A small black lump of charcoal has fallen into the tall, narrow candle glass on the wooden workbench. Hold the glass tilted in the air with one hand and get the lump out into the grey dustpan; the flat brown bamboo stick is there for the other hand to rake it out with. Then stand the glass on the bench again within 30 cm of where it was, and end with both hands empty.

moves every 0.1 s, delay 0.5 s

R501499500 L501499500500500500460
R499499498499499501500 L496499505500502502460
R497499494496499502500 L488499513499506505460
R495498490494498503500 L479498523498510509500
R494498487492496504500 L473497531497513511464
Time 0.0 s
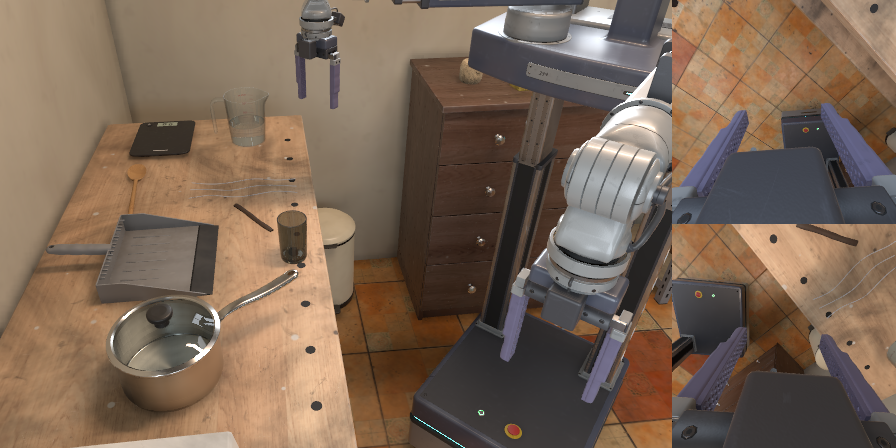C535 R492623540500600500421500562080e517560542 L560622350500600500421500562080e576560370

R494497484491495505500 L469496537497514513500
R494496483490496506500 L467494539498515514500
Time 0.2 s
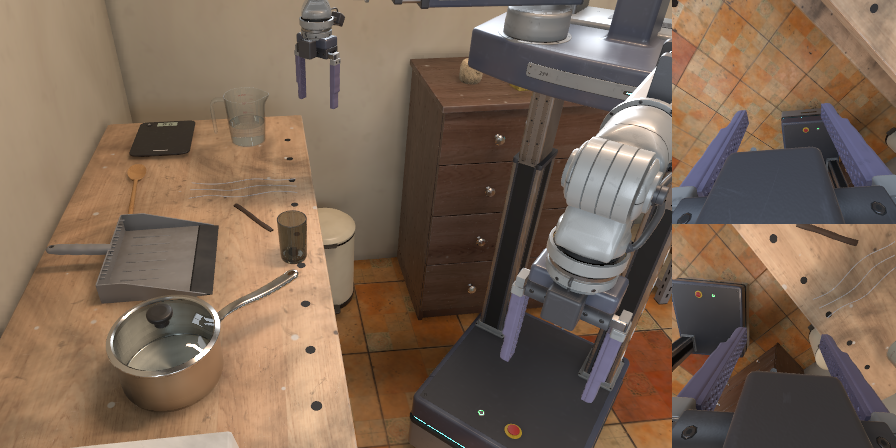C535 R492623540500600500421500562080e517560542 L560622350500600500421500562080e576560370

R494495483490496506500 L468493541498515514500
R494494484490496505500 L468492542498515514500
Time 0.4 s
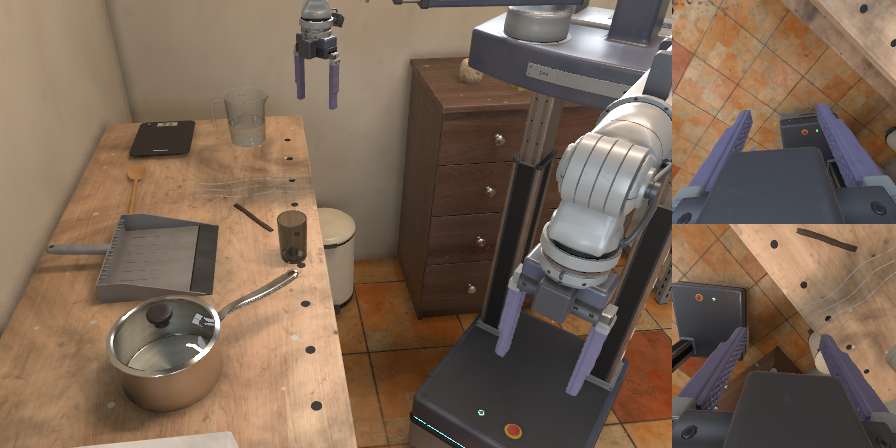C535 R491622538499600497421501561080e517560542 L557622353496600499425497566067e576560372

R494493484490496505500 L469490544497515514500
R495492483489496505500 L469489545497516514500
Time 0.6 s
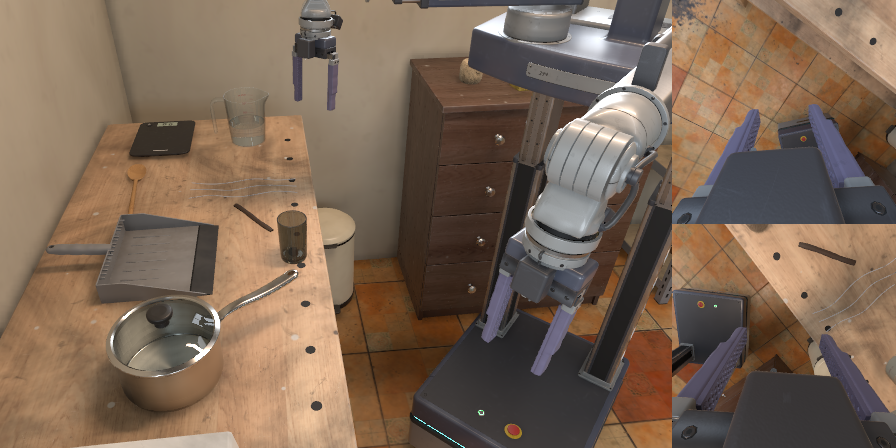C535 R490622536496600491419502558080e517560542 L551622360488599498431493572049e575560378

R495491483490495506500 L470488547497516514500
R496490484490495506500 L472486548498515514500
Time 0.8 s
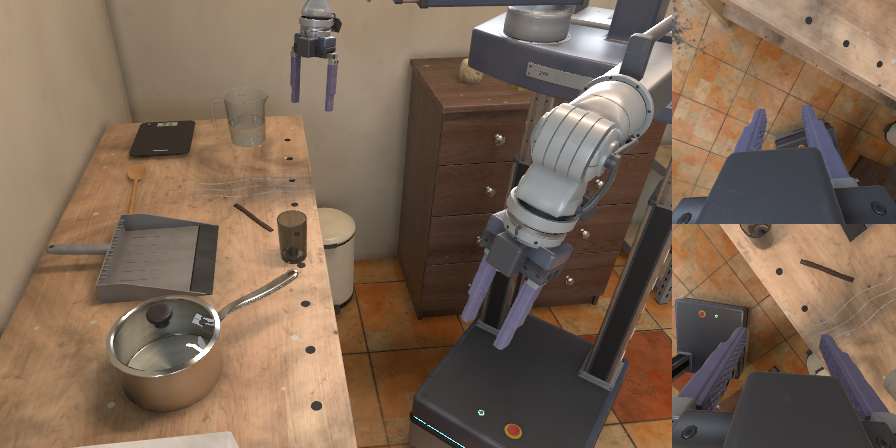C535 R489622532492598484417502556080e518560543 L545621368478598498440488579035e575560386

R496489484490496505500 L473485549498515514500
R497489485490496505500 L474484550498515514500
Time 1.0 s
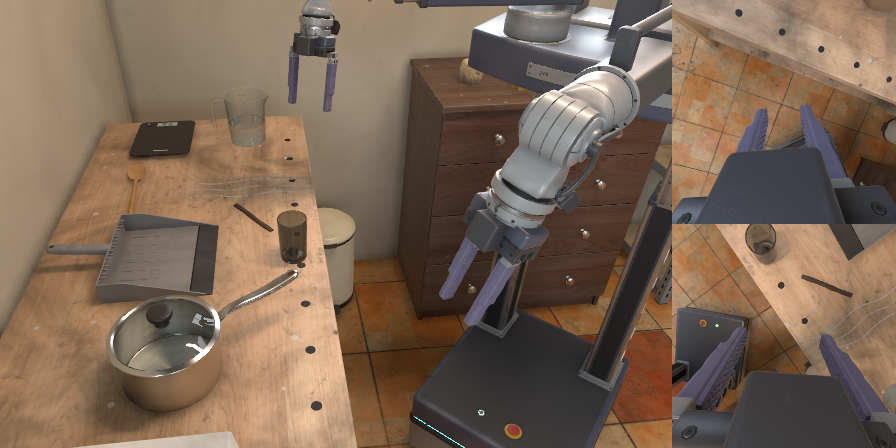C535 R487621529490597478415503553080e519560544 L538620376470595499449485585035e575560393

R497488485490496505500 L475484552498515514500
R498487485490496505500 L477483553498515513500
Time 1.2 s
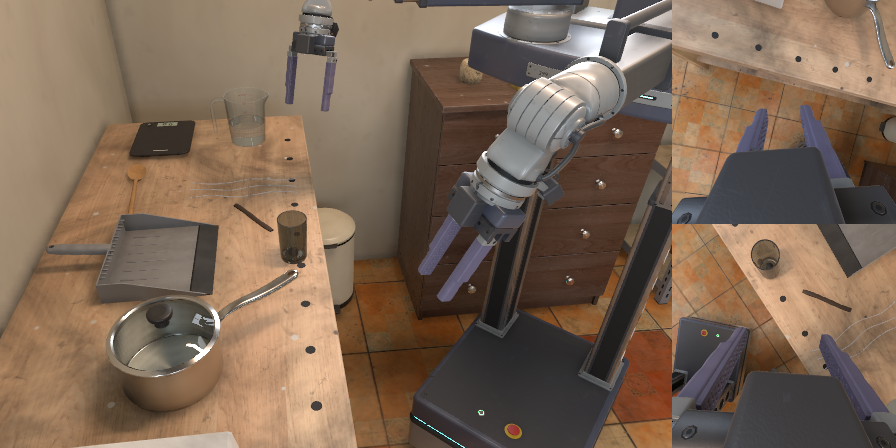C535 R486619526487595470414504551080e519560545 L532617385461592500461483590035e575560400

R498486485490496505500 L479482554497515513500
R499485485491496505500 L480481554497515513500
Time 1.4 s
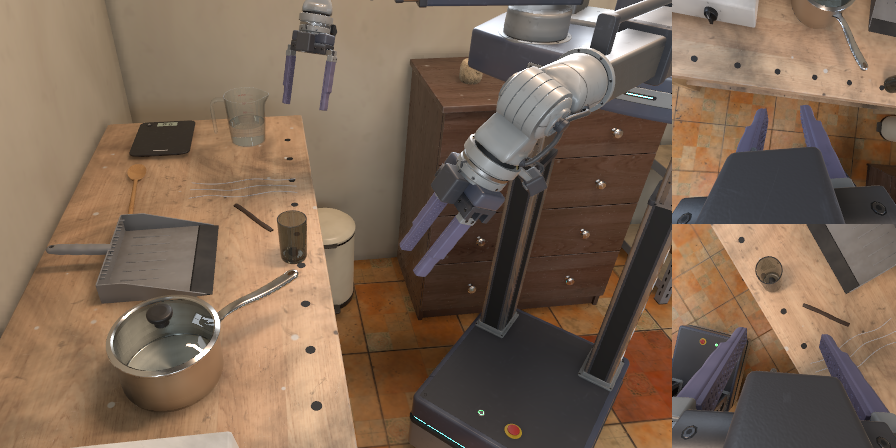C535 R485617523485592464412504547080e520560546 L526615394453588503472481594035e575560407

R500485486490496505500 L481480556498515514500
R500485486490496505500 L483480556498515514500
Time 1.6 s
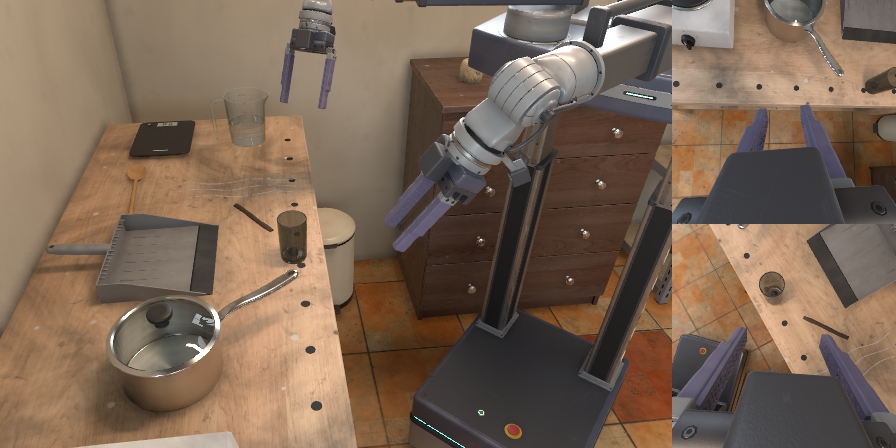C535 R485616520483590459411504545080e520560547 L522613402447585506481481596035e575560414

R500484487490496506500 L486480556498515514500
R501483487490496506500 L487480557498515514500
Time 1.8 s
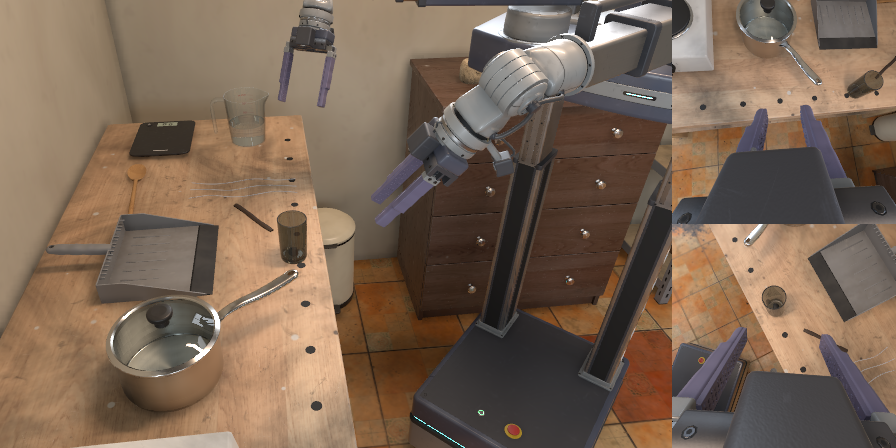C535 R484613517481585451409504542080e521560548 L516609415439578512495482598035e574560421

R502483488490496505500 L489480557498515513500
R502483488491496505500 L491480557498515513500
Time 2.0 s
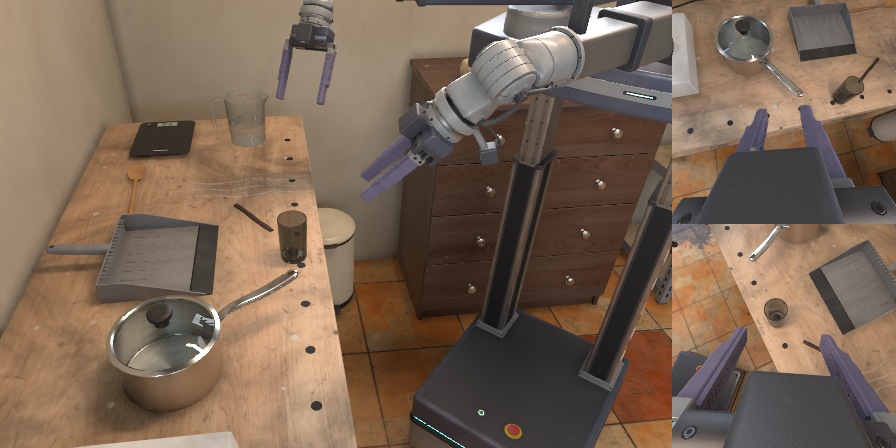C535 R484611514480581445408504539080e521560548 L512606426434573516507484599035e574560428

R502483490492496504500 L494481552498513512500
R502485492493497504500 L496483543498511510500
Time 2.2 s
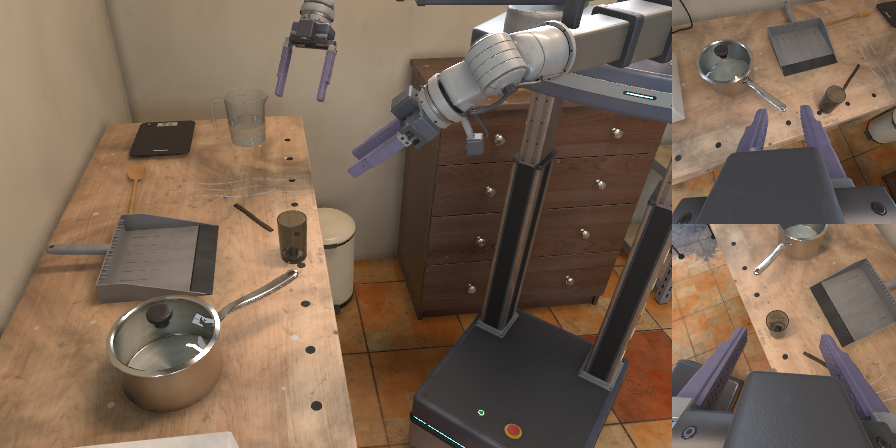C535 R484608512479578440407504537080e522560549 L509603434430569521515486598035e574560434

R502490495495498503500 L498488528499507507500
R502495497 L500494513500504503500
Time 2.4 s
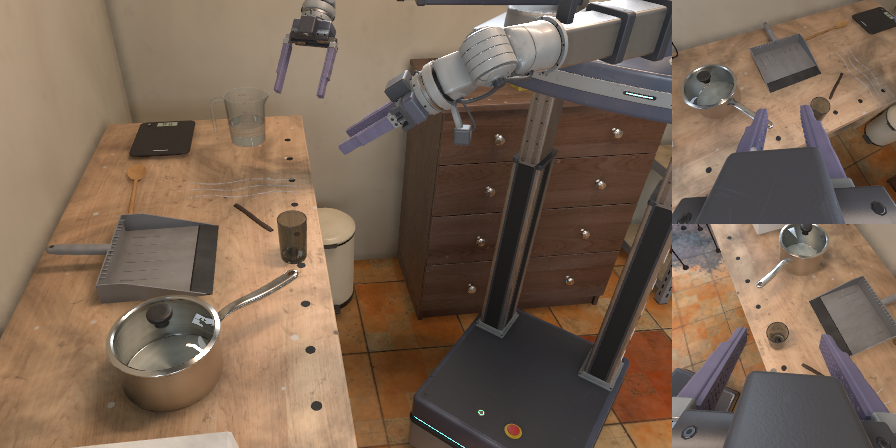C535 R484605509478571433406502534080e523560550 L505598448426561528529491595035e574560441

R501498498
hold
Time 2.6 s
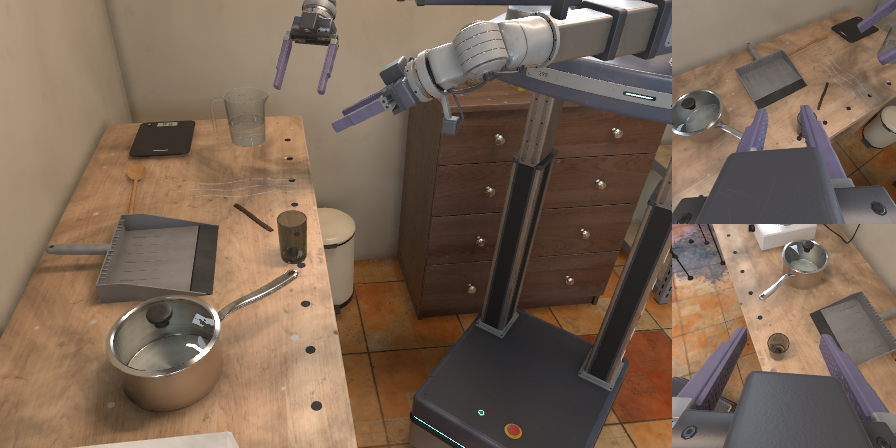C535 R484602507478566429405501531080e523560550 L503595460424555535539495592035e574560447

hold
hold
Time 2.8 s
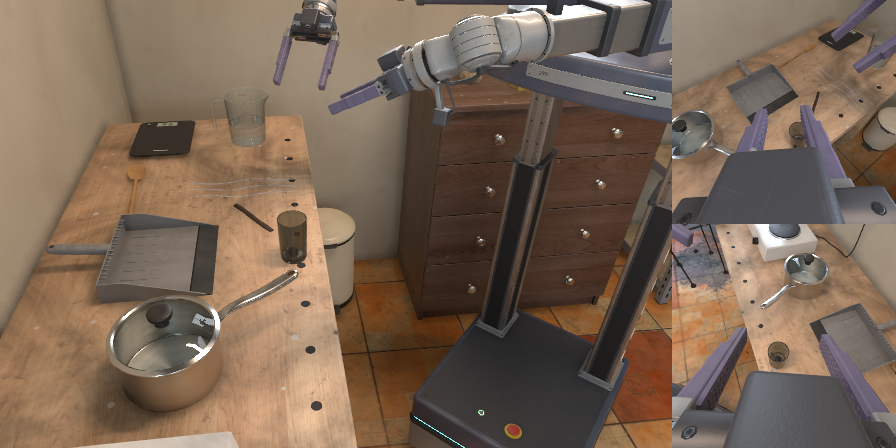C535 R484600506478563426404500529080e523560551 L503592466424552538544499590035e574560452

hold
R501499499 L501499498
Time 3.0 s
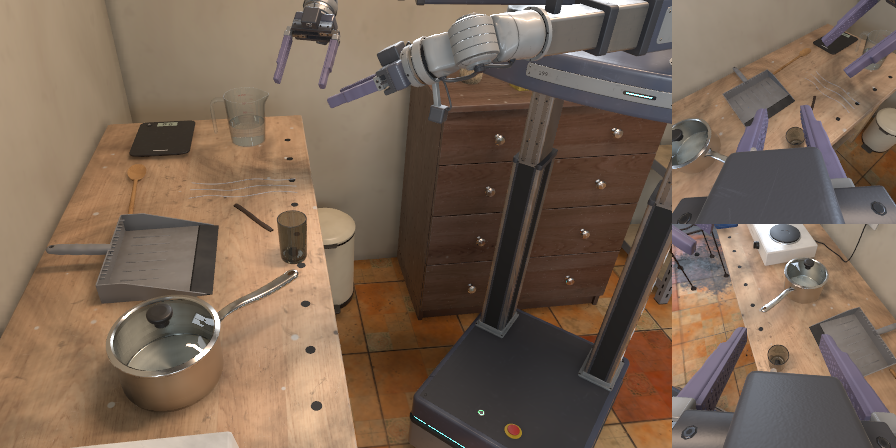C535 R484598505477562424404500528080e524560551 L502591470423550541547500588035e574560454

hold
hold
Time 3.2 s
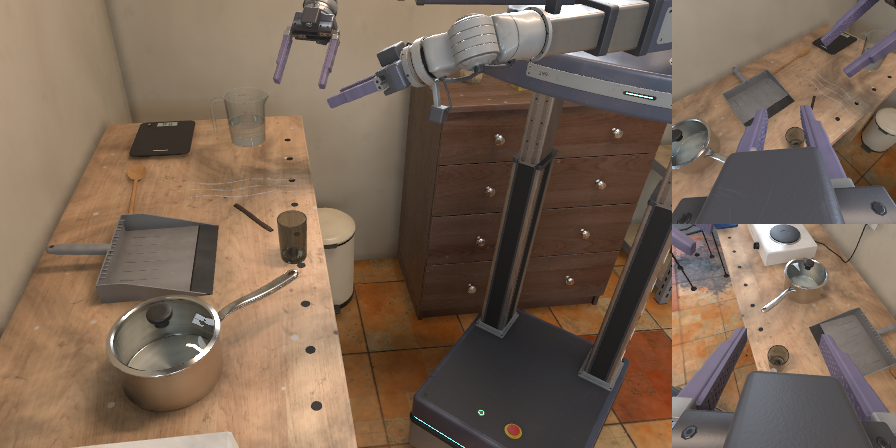C535 R484598505477561424404500528080e524560551 L502591470424550541547500588035e574560454

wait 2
R501501499 L501501499
R501505499e500506500 L501504499e501506500
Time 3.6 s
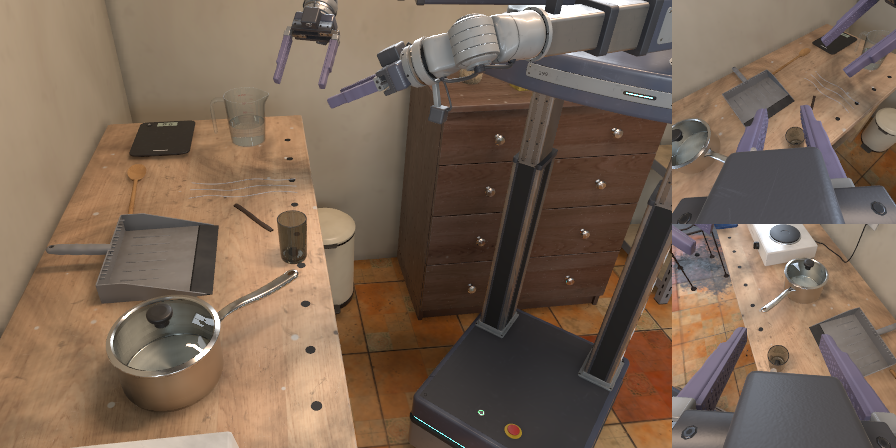C535 R484598505477561424404500528080e524560551 L502591470424550541547500588035e574560454

R501510499e500510500 L501509499e501510500
R501514499e500515500 L501513500e501515501
R501517500e500519500 L501517500e501519501
R501521500e499521500 L501521500e500521501
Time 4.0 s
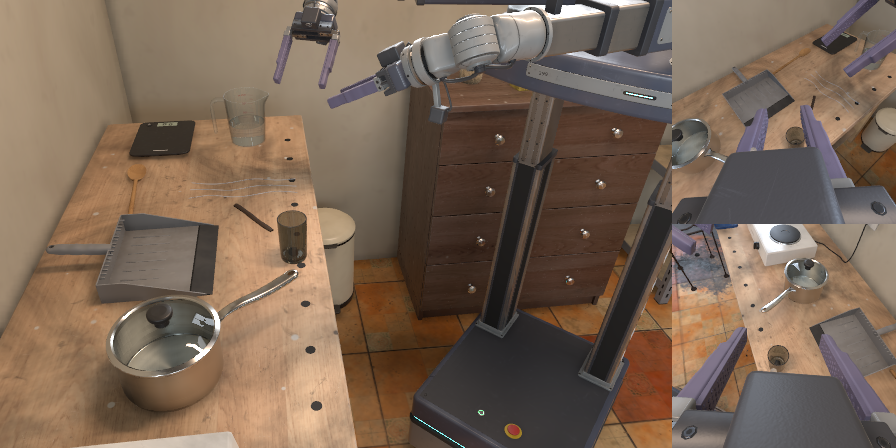C535 R484598505477561424404500528080e524560551 L502591469424550541547500588035e574560454

R501525500e499523499 L501525499e499523500
R501528499e499524498 L501528499e499524501
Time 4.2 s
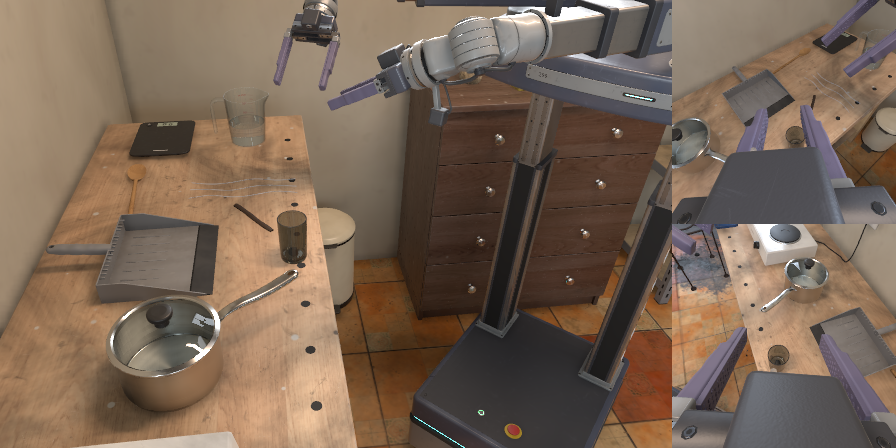C535 R484599505477561424404500528080e524561551 L503592469424550541547500588035e574561453

R501530499e498524498 L501529499e498524501
R501529499e498524498 L501529499e499524501
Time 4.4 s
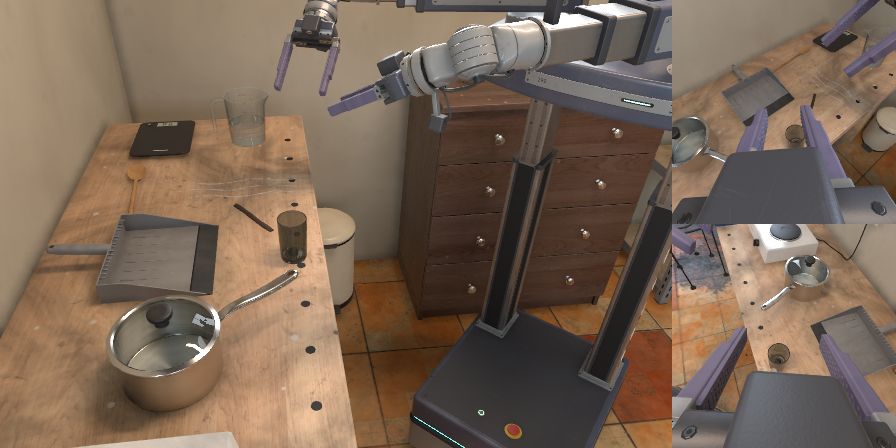C535 R484603505477562424404500528080e524563551 L503595469423550541547500588035e574563453

R501528499e499524499 L501528499e499524501
R500526499e499524500 L500526499e500524500
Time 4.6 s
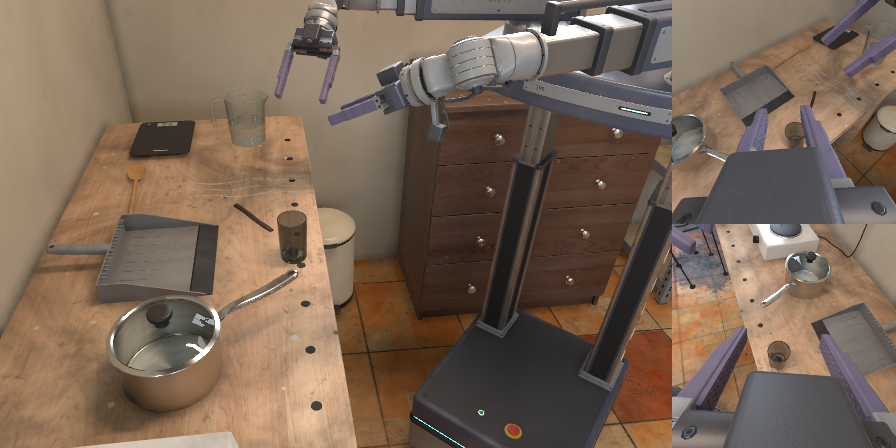C535 R484607505477562424404500528080e524567551 L503600470424550541547500588035e574567454

R500526500e499524500 L500525500e500524500
R501527500e499524500 L501526499e500524501
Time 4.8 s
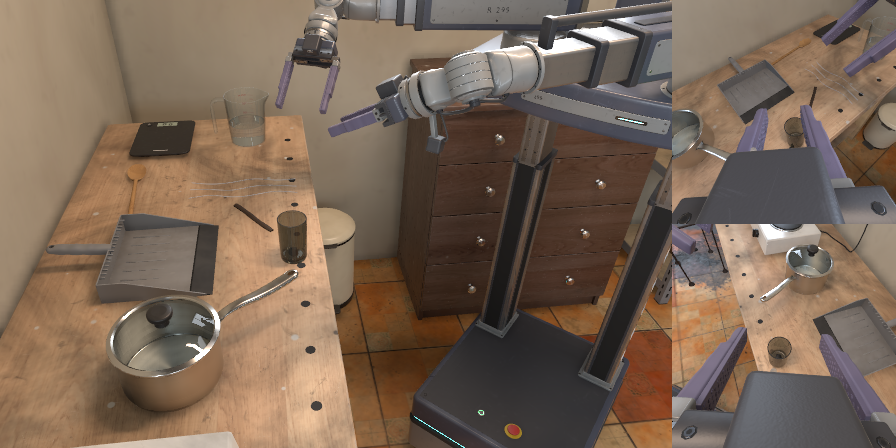C535 R484613505478562425404500528080e524572551 L503606469424551540547500588035e573572454

R501527500e499524500 L501527499e500524501
R501527499e499524499 L501527499e500524500
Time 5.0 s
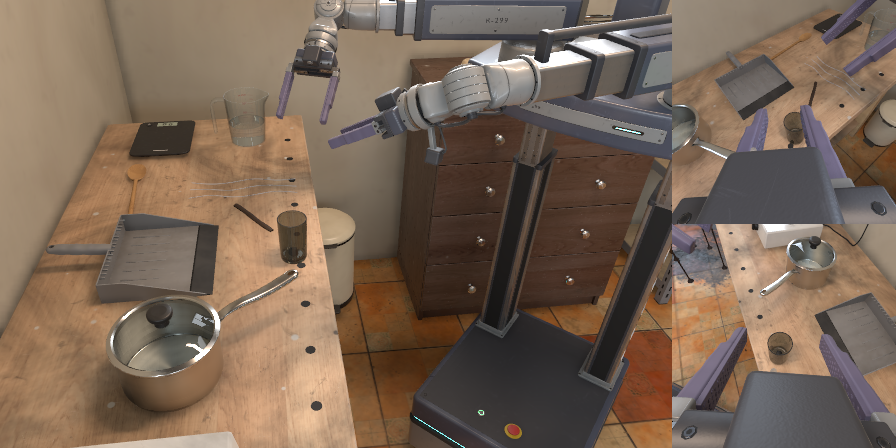C535 R485618505478563426404500528080e524577551 L503611469424552540547500588035e573577454

R501527499e499524500 L501526500e500524501
R501525499e499524500 L501525500e501524500
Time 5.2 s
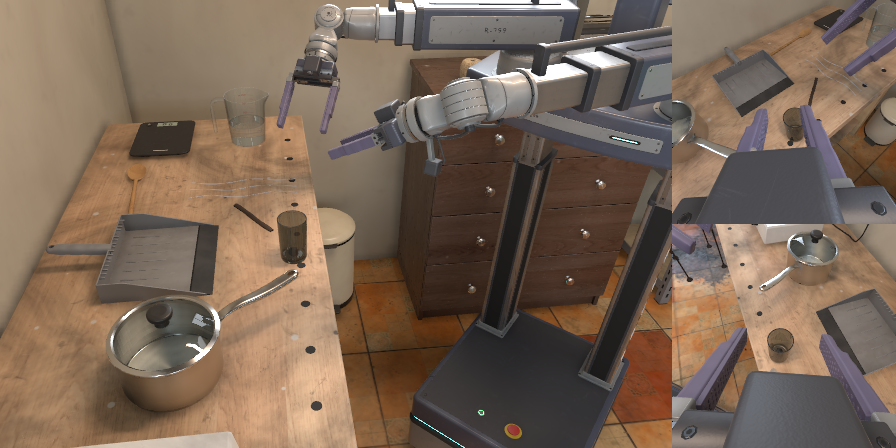C535 R484623505478563425404500528080e524582551 L503616469424551540547500588035e573582454

R501525500e499524500 L501525499e500524500
R500526500e499524500 L501526499e500524500
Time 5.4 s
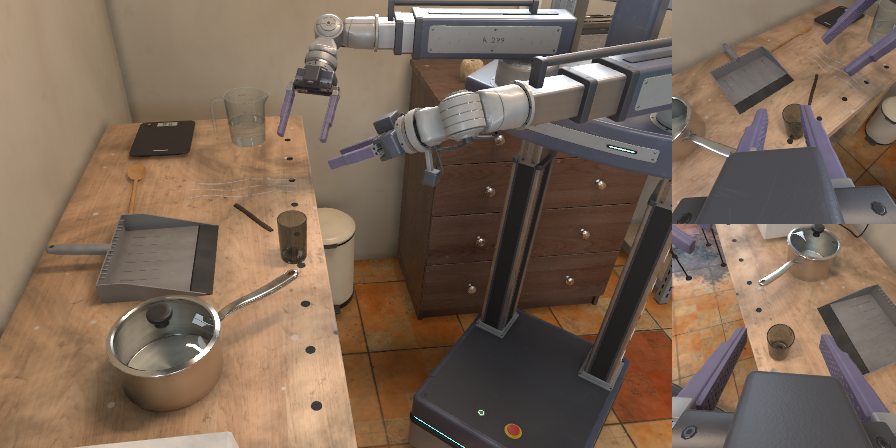C535 R484628505478563426404500528080e524587551 L503621469424552540547500588035e573587454

R500527499e499524499 L501526499e500524500
R501527499e499524499 L500526500501500502500e500524501
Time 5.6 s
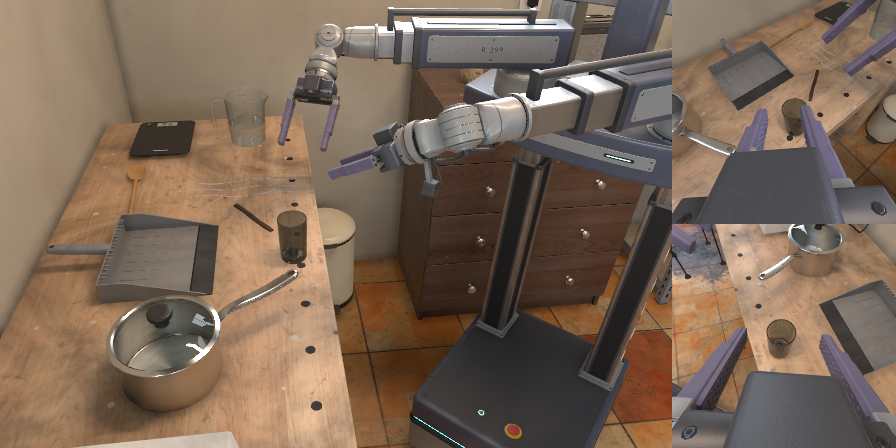C535 R484633505478563426404500528080e524592551 L503626469424552540547500588035e573592454

R501527499e499524500 L500526500e500524500
R501526500e499524500 L501526499e500524500
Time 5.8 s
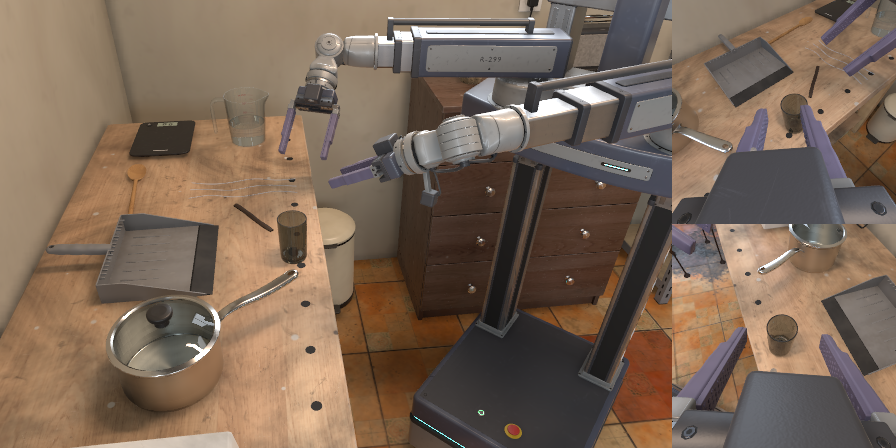C535 R485637505478563425404500528080e524597551 L503630470424551540547500588035e573597454

R500527500e499524500 L501527499e500524500
R501527500e499524500 L501527499e500524500
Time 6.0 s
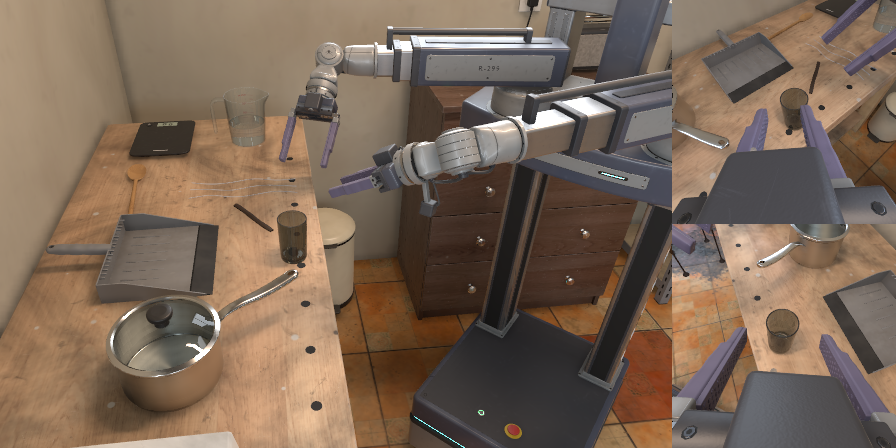C535 R484643505478563425404500528080e524602551 L503636469424551540547500588035e573602454

R501527499e499524499 L500527500e499524501
R501526499e499524500 L501525500e500524500
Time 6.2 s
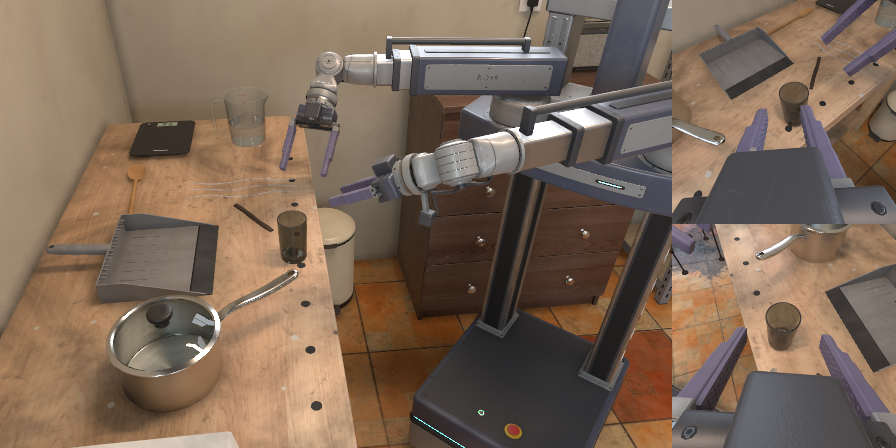C535 R485648505478563425404500528080e524607551 L503641469424551540547500588035e573607454

R500527499e499524500 L501526499e500524500
R500526500e499524500 L501526499e500524500
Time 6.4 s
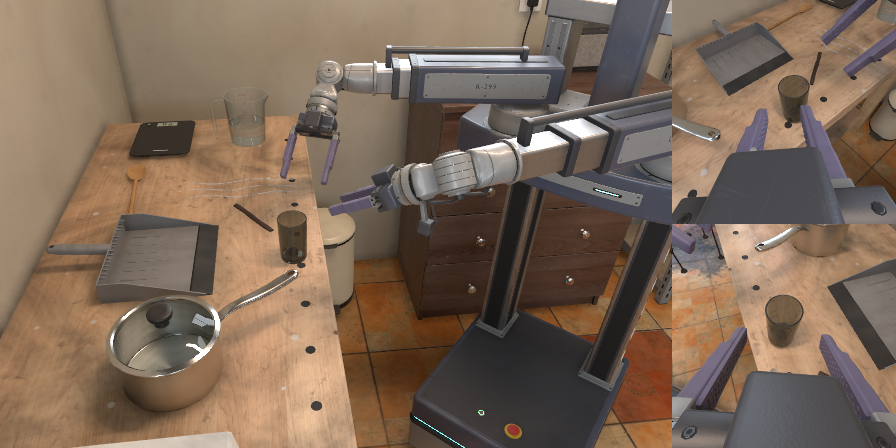C535 R484653505478563425404500528080e524612551 L503646469424551540547500588035e573612454

R501526500e499524500 L500526499e499524500
R501526500e500524500 L501526500e500524500
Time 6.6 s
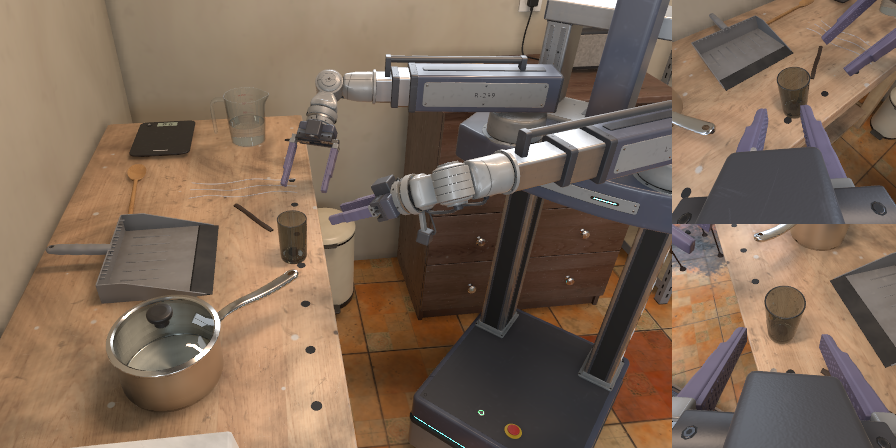C535 R484658505478563426404500528080e523617551 L503651469424551540547500588035e573617454

R501526499e499524500 L501526500e500524500
R500524499e499524500 L501524500e501524500
